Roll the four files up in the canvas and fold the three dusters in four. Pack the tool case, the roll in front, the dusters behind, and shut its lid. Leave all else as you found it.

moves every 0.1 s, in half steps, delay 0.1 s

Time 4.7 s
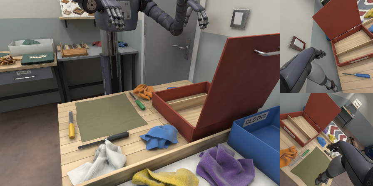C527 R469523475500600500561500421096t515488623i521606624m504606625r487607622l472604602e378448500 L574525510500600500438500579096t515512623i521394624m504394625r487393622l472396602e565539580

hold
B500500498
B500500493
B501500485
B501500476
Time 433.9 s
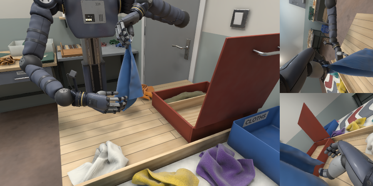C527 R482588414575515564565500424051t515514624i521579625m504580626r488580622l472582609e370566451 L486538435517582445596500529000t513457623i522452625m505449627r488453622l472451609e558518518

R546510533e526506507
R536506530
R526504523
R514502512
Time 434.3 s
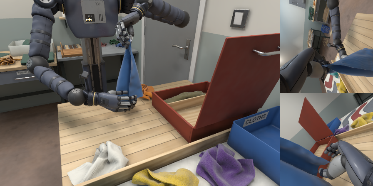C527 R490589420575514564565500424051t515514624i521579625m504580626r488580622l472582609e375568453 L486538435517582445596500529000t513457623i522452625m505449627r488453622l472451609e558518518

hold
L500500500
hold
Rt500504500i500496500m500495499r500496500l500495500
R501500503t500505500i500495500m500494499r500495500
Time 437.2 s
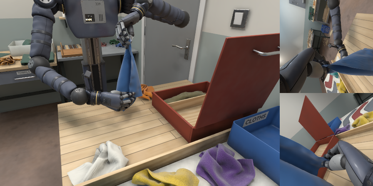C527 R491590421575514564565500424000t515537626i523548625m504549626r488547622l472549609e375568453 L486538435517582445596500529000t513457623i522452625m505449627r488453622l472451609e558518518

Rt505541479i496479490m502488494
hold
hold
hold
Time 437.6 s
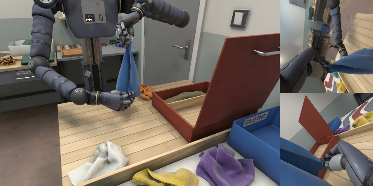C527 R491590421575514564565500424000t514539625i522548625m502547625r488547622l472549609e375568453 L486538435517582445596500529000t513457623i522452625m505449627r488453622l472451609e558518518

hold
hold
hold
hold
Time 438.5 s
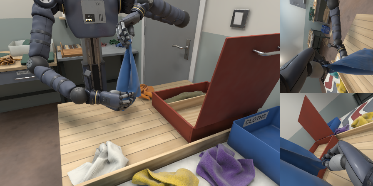C527 R489589420575519563564501423000t514540625i522549625m502547625r488547622l472549609e372567451 L487538435514583446596502527000t513457623i522452625m505449627r488453622l472451609e558518519

R471488494490502515500 L511498501502508510500
R467486494489502517500 L513500500502508513500
R466484491487502520500 L514500503502508513500
R466480491484502521500 L514502503502510513500
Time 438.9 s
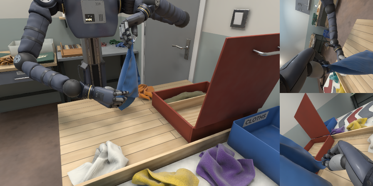C527 R481586418573536559562502422000t514540625i522549625m502547625r488547622l472549609e362559444 L490538436503584446597510521000t513457623i522452625m505450627r488453622l472451609e559518523

R464478490484502521500e450426444 L515502501504510514500
R462476491486502522500 L515504501503512515500
R462474491485502524500 L513506500503512515500
R463472494485502524500 L513508500503512515500
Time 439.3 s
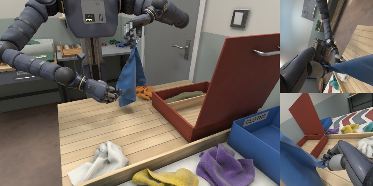C527 R474583416567552553561503421000t514540625i522549625m502547625r488547622l472549609e352542433 L492539436490585448597520514000t513457623i522452625m505450627r488453622l472451609e560521527

R463470494483504523500 L513510500503512515500
R463468494482504525500 L513512500502512517500
R463466492482504525500 L512514499504512518500
R465466493484504526500 L511514497505512516500
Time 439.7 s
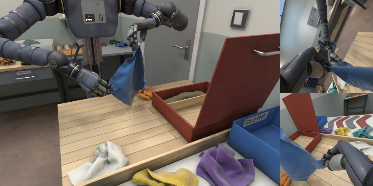C527 R464576414556571542557503418000t515541625i522550625m502547625r488547622l472549609e345534431 L494541436473584453594533505000t513457623i522452625m505449627r488453622l472451609e558525528

R467466494484504526500 L509516496503512515500
R469464495482502526500 L506518497503512515500
R471462496482502525500 L506518497505512516500
R472462497483504523500e498466487 L505518496503512515500
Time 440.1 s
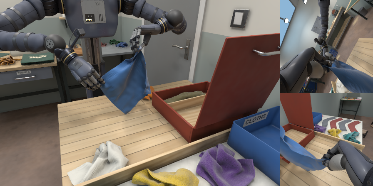C527 R458569413544584532555503417000t515541625i522550626m502547625r488547622l472549609e343528429 L495545435461581457591542498000t513457623i522452625m505450627r488453622l472451609e556530527

R472464497485504524500 L503520495503512515500
R476466499485502524500 L501520494503512515500
R480468499485502524500 L501520494504512514500
R482468500486502522500 L498518495502510513500
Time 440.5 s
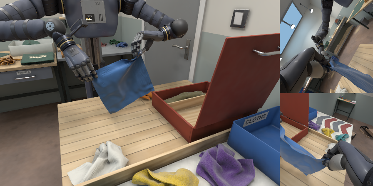C527 R452562411530593521552502415000t515542625i522550626m502547625r488547622l472549609e344522426 L495549434448577463585552492000t513457623i522452625m505450627r488453622l472451609e553534523

R484468501487502520500 L498516495502508513500
R486472501488502519500 L497516494503508511500
R487474502489502517500 L497516494502508510500
R490476502491502513500 L497516494502508510500
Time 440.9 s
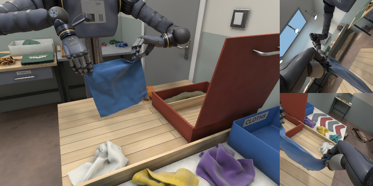C527 R448556411517598511550501414000t515542624i522550626m502547625r488547622l472549609e347518424 L494552433440573468579560487000t513457623i522452625m505450627r488453622l472451609e550538519

R493480501492502511500 L496512495503506508500
R496488500
R497496501498500504500 L500502500
L500500500e503494499
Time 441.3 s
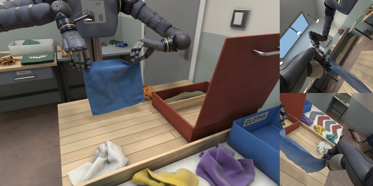C527 R447553411512599507550500413000t515542624i522551626m502547625r488547622l472549609e348516422 L494554433436571470577563486000t513457623i522452625m505450627r488453622l472451609e548540518

R500500500 Le503494499
hold
hold
hold
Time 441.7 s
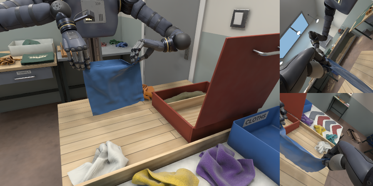C527 R447553411512599507550500413000t515542624i522551626m502547625r488547622l472549609e349516422 L494554432436571470577563486000t513457623i522452625m505450627r488453622l472451609e549539517

hold
hold
hold
hold
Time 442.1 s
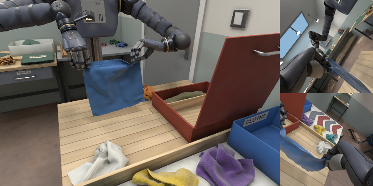C527 R447553411512599507550500413000t515542624i522551626m502547625r488547622l472549609e349516422 L494554433436571470577563486000t513457623i522452625m505450627r488453622l472451609e549539517

hold
hold
hold
hold
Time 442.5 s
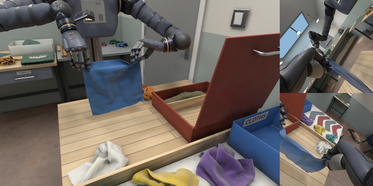C527 R447553411512599507550500413000t515542624i522551626m502547625r488547622l472549609e349516422 L494554433436571470577563486000t513457623i522452625m505450627r488453622l472451609e549539517

hold
hold
hold
hold
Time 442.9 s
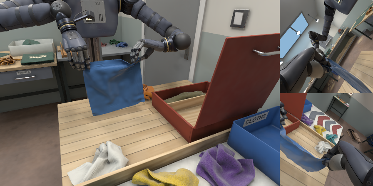C527 R447553411512599507550500413000t515542624i522551626m502547625r488547622l472549609e349516422 L494554433436571470577563486000t513457623i522452625m505450627r488453622l472451609e549539517

hold
hold
hold
hold
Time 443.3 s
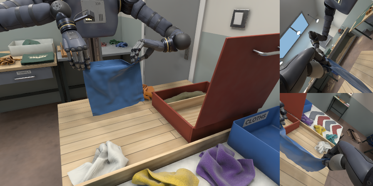C527 R447553411512599507550500413000t515542624i522551626m502547625r488547622l472549609e349516422 L494554433436571470577563486000t513457623i522452625m505450627r488453622l472451609e549539517

hold
hold
hold
R497502492 L499502493
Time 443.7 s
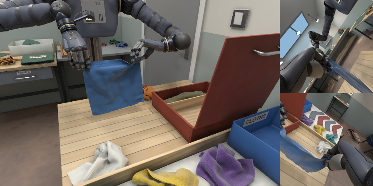C527 R447553411512599507550500413000t515542624i522551626m502547625r488547622l472549609e349516422 L494554433436571470577563486000t513457623i522452625m505450627r488453622l472451609e549539517

R496504482 L496502482503500499500
R494506472 L493504471505498496500
R492506464499500502500 L492506464505498494500
R491506461 L491508461505498496500
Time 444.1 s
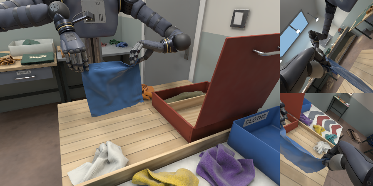C527 R446555406511599507550501413000t515542624i522551626m502547625r488547622l472549609e347516423 L493555427438573471578561488000t513457623i522452625m505450627r488453622l472451609e546538512

R491506461 L491506461505496496500
R491508461499500502500 L493506462505496494500
R491508461 L493506462505496494500
R491508461 L492506460505496496500
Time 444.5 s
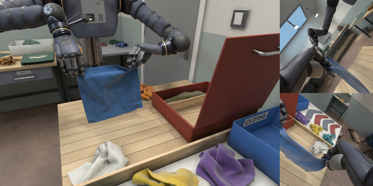C527 R444556397510599507550501413000t515542624i523551626m502547625r488547622l472549609e346516423 L491556419442577473581559493000t513457623i522452625m505450627r488453622l472451609e543537504

R492508460e496494500 L492508460505496496500
R490508459499500502500 L491506461505496494500e484482462
R489506460 L491506461505496494500e483480464
R490508463499500502500 L493508462504496493500
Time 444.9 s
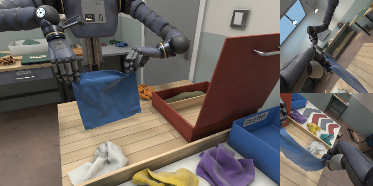C527 R443558388509599506550501413000t515542624i523551626m502547625r488547622l472549609e346515423 L489558410445580475583556497000t513457623i522452625m505450627r488453622l472451609e538534496

R490512468 L490512468504498493500
R489522483497500501500 L490520481505498494500
R488532501 L489530499503498495500
R488534514 L490534515503498495500
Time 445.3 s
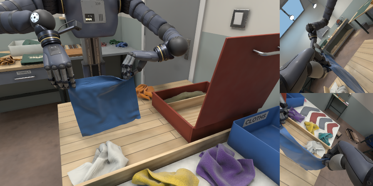C527 R440563384509599505550500413000t515542624i523551626m502547625r488547622l472549609e345516424 L487563406449583476585552500000t513457623i522452625m505450627r488453622l472451609e535534491

R489532521 L491532522
R490530524 L491530525502500496500
R489530526 L490530527
R487528525 L489528526
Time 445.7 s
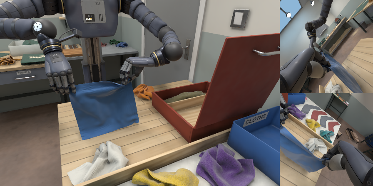C527 R438569389509599505550500413000t515542624i523551626m502547625r488547622l472549609e342519426 L485570411451584477586550501000t513457623i522452625m505450627r488453622l472451609e536537496

R486528527 L487528529501500498500
R487526529 L487526529e514512525
R486528531 L489526530501498498500
R488528527 L490526528
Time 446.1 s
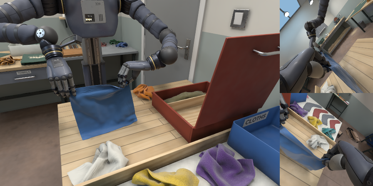C527 R435575395509599505550500413000t515542624i523551626m502547625r488547622l472549609e339522429 L482576417452585477587549502000t513457623i522452625m505450627r488453622l472451609e538541501

R488528527 L488528527503500499500
R488526527e491502509 L488528527503500499500
R485526528501500503500 L488526527501500498500
R485526528 L487526529501500498500
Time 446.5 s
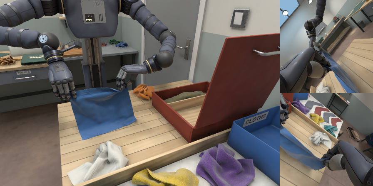C527 R432582402508600505550501413000t515542624i523551626m502547625r488547622l472549609e336523431 L479582423453586478588548502000t513457623i522452625m505450627r488453622l472451609e539544506

R487528529 L487526529501500498500
R488528527 L490526528501498498500
R486528527 L488526527501498498500
R486526527 L487528529503500499500
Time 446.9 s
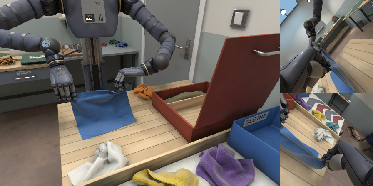C527 R430587407508600505550501413000t515542624i523551626m502547625r488547622l472549609e334525434 L476588429454586478588547503000t513457623i522452625m505450627r488453622l472451609e540547511

R487526529 L488526527503500499500
R487528529 L490528528
R488528527 L488526527501500498500e506504519
R488526527 L488528527502500496500
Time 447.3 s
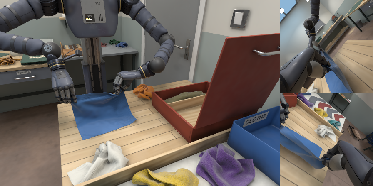C527 R427593413508600505550501413000t515542624i523551626m502547625r488547622l472549609e331527436 L473594435455587479588547504000t513457623i522452625m505450627r488453622l472451609e540549515

R486526527499500502500 L488526527
R485528528 L487528529501498498500
R485528528 L487526529501498498500
R488528527 L490526528
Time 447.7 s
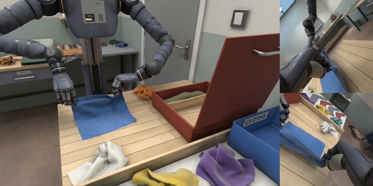C527 R424599419507600505550501413000t515542624i523551626m502547625r488547622l472549609e329530439 L470599440457588480589545505000t513457623i522452625m505449627r488453622l472451609e540551520

R488526527 L490526528501500498500
R491522522 L491522522
R492516516 L494514515
L498506508
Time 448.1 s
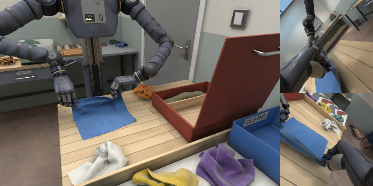C527 R422604424507600505550501413000t515542624i523551626m502547625r488547622l472549609e328532441 L468604445457588480589545505000t513457623i522452625m505449627r488453622l472451609e540553523

hold
L500500500
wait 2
R504500493e507496490 L504500497503496499500
R507500486503500504500 L507500490503492499500
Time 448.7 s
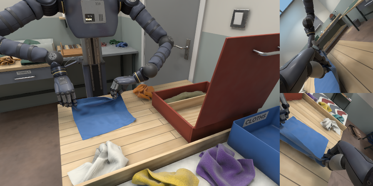C527 R422604424507600505550501413000t515542624i523551626m502547625r488547622l472549609e329531441 L468604445457588480589545506000t513457623i522452625m505449627r488453622l472451609e540553523

R515500476504498505500 L512502486504488502500
R520502470506498505500 L515502481504486502500
R522502466506498505500 L515502481504484502500
R522502466506498505500 L516500479504484502500
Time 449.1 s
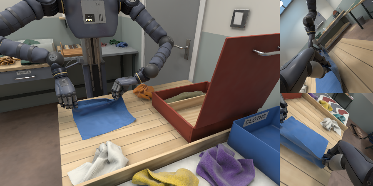C527 R425605419504600509551505414000t515542624i523551626m502547625r488547622l472549609e334532437 L471605442459588478588545515000t513457623i522452625m505450627r488453622l472451609e540553524

R521504468506498505500 L515504481504484502500e503496499
R519504467508500506500 L516504479504486502500
R519508467508500506500 L517506477504490502500i496521489
R519510467506500505500 L516510474502492501500
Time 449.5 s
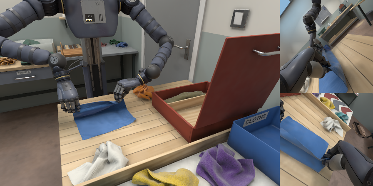C527 R430606412500599514551512415000t515543624i523551626m502547625r488547622l472549609e340532433 L474606437459588476585546526000t513457623i522452625m505450627r488453622l472451609e540553523

R519512467506500505500 L516512474502494501500
R519512469506500505500 L516512474504494502500
R519512469506500505500 L518512475504494502500
R519514469506500505500 L518512475502494501500
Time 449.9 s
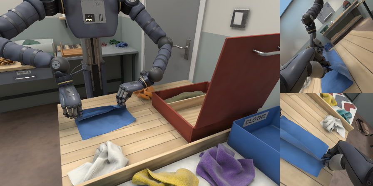C527 R434609404495598520550520416000t515543624i523551626m502547625r488547622l472549609e347533429 L478609431459588476583546531000t513457623i522452625m505450627r488453622l472451609e537555520

R519516472508498506500 L515514476502494501500
R519518472508498506500e540500485 L514516478504492502500
R518522474506500505500e539500487 L514520478504492502500
R516524474507500504500 L514522478502494501500
